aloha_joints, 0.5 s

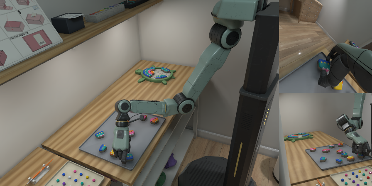R joints -55 26 83 34 -90 -59, 309 554 22, -1 3 -100, -51 86 3, 25, tips 22 24 130, 22 85 131, 8 52 83, -13 48 73. Torso joints 626. Base. Camera -294 1056 893, 57 -62 -53, -77 -63 -9
[-0.967, 0.457, 1.445, 0.602, -1.574, -1.029, 0.22, 0.022, 0.024, 0.130, 0.022, 0.085, 0.131, 0.008, 0.052, 0.083, -0.013, 0.048, 0.073, 0.626, 0.000, 0.000, 0.000]

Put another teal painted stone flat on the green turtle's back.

[-0.900, 0.383, 1.687, 0.567, -1.661, -0.851, 0.09, 0.023, 0.034, 0.126, 0.024, 0.074, 0.128, 0.008, 0.052, 0.077, -0.014, 0.050, 0.068, 0.626, 0.000, 0.000, 0.000]
